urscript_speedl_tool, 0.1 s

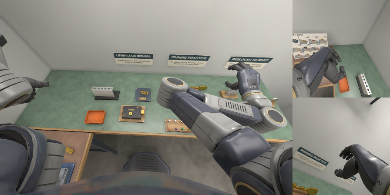R 383 385 356, 9 65 76, 7 -76 64, 50, tips 15 14 124, 21 79 126, 4 79 125, -12 80 122, -28 82 109. L -382 322 251, 0 78 63, 99 -8 11, 6, tips 17 -32 106, 18 -62 107, 6 -43 74, -10 -40 66, -21 -39 60. Base. Head 3 58. Camera 739, 0 85 53, 100 0 0

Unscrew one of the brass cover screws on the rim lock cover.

speedl(in_tool([0.000, 0.000, 0.000, 0.00, 0.00, 0.00]), a=5) # right
rq_move(121) # right
set_thumb([0.000, 0.000, 0.000]) # right
set_index([0.000, 0.000, 0.000]) # right
set_middle([0.000, 0.000, 0.000]) # right
set_ring([0.000, 0.000, 0.000]) # right
set_little([0.000, 0.000, 0.000]) # right
speedl(in_tool([0.016, 0.019, 0.026, -0.08, -0.06, 0.10]), a=5) # left
rq_move(239) # left
set_thumb([0.000, 0.000, 0.000]) # left
set_index([0.000, 0.000, 0.000]) # left
set_middle([0.000, 0.000, 0.000]) # left
set_ring([0.000, 0.000, 0.000]) # left
set_little([0.000, 0.000, 0.000]) # left
set_base([0.000, 0.000, 0.00])
set_head([0.00, 0.00])
